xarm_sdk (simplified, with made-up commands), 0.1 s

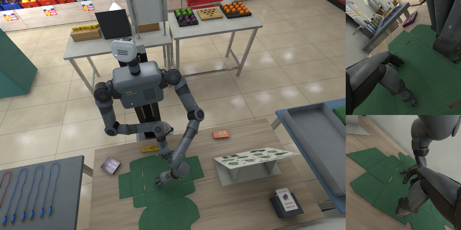R 428 68 834, 16 0 -99, 99 -2 16, 26, tips 17 17 108, 27 76 109, 6 44 75, -13 40 67. L 570 18 795, 3 -4 -100, 3 100 -4, 96, tips 17 13 122, 29 -106 123, 6 -108 124, -18 -107 121. Base. Camera 846 36 1975, -54 12 -83, 26 96 -4
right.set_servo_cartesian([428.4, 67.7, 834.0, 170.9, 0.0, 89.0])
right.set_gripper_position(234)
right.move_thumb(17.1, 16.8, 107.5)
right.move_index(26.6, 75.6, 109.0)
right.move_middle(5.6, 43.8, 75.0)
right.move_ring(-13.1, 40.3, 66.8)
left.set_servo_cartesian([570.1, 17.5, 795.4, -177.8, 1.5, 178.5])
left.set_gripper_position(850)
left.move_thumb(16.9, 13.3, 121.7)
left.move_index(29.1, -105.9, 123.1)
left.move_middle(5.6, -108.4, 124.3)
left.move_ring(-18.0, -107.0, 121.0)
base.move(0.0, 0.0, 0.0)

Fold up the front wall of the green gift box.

right.set_servo_cartesian([432.5, 68.1, 831.5, 171.2, 0.0, 89.0])
right.set_gripper_position(233)
right.move_thumb(17.2, 17.1, 107.6)
right.move_index(26.4, 76.0, 109.3)
right.move_middle(5.6, 43.8, 75.1)
right.move_ring(-13.1, 40.0, 67.1)
left.set_servo_cartesian([567.7, 24.8, 772.8, -179.9, 0.1, 178.9])
left.set_gripper_position(787)
left.move_thumb(19.8, -4.8, 126.3)
left.move_index(29.2, -105.9, 123.1)
left.move_middle(5.6, -79.0, 126.3)
